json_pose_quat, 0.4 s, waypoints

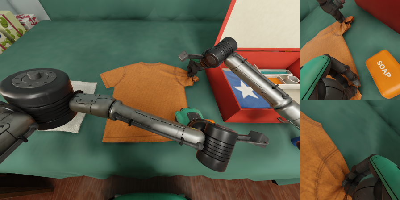R 702 -198 35, -1 -3 -100, 100 -2 -1, 0, tips 17 49 121, 24 53 125, 6 50 123, -10 43 56, -22 42 51. L 447 -138 25, 0 -3 -100, -100 2 0, 0, tips 16 -44 122, 28 -52 125, 4 -51 123, -10 -43 56, -22 -41 51. Base. Head 0 27. Camera 295 0 434, 56 0 -83, 0 -100 0
{"right": {"position": [0.702, -0.198, 0.035], "rotation": [0.008, 0.713, 0.701, -0.012], "gripper": 0.000, "thumb": [0.017, 0.049, 0.121], "index": [0.024, 0.053, 0.125], "middle": [0.006, 0.050, 0.123], "ring": [-0.010, 0.043, 0.056], "little": [-0.022, 0.042, 0.051]}, "left": {"position": [0.447, -0.138, 0.025], "rotation": [0.009, 0.701, -0.713, 0.009], "gripper": 0.000, "thumb": [0.016, -0.044, 0.122], "index": [0.028, -0.052, 0.125], "middle": [0.004, -0.051, 0.123], "ring": [-0.010, -0.043, 0.056], "little": [-0.022, -0.041, 0.051]}, "base": [0.000, 0.000, 0.000], "head": [-0.001, 0.479]}

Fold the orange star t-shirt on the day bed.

{"right": {"position": [0.703, -0.176, 0.063], "rotation": [0.023, 0.713, 0.700, -0.032], "thumb": [0.019, 0.072, 0.108], "index": [0.020, 0.037, 0.118], "middle": [0.005, 0.038, 0.116], "ring": [-0.011, 0.043, 0.056], "little": [-0.021, 0.041, 0.052]}, "left": {"position": [0.447, -0.126, 0.041], "rotation": [0.025, 0.700, -0.713, 0.022], "thumb": [0.019, -0.072, 0.107], "index": [0.020, -0.038, 0.118], "middle": [0.005, -0.038, 0.116], "little": [-0.021, -0.041, 0.051]}}
